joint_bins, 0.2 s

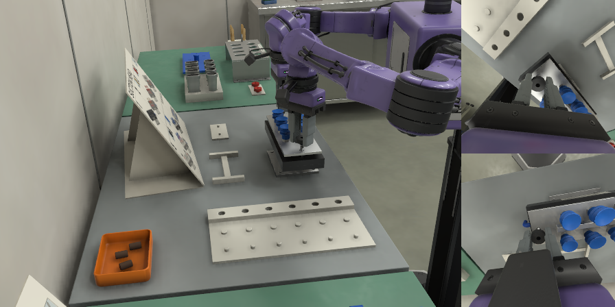R joints 89 20 99 103 -47 -122 -69, 423 5 123, 0 0 -100, -23 97 0, 29. L joints 106 69 83 132 63 112 76, 377 222 123, 0 0 -100, 77 -64 0, 27. Torso joints 727. Base. Camera 404 1249 595, 12 -89 -44, -99 -11 -5

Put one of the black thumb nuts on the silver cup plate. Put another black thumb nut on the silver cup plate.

127 128 129 128 128 127 125 54 128 128 128 128 128 128 131 46 128 128 128 128
